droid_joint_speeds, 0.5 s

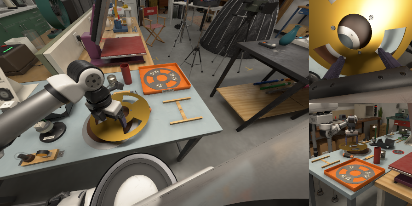R joints -84 101 63 139 62 98 -21, 512 53 75, -1 0 -100, -63 -78 1, 92. Torso joints 526. Base. Camera 242 -28 454, 61 -23 -76, -36 -93 0

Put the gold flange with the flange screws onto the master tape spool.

[-0.25, 0.04, 0.09, -0.13, 0.06, -0.02, 0.40, 0.25, 0.000, 0.000, 0.000, 0.000]
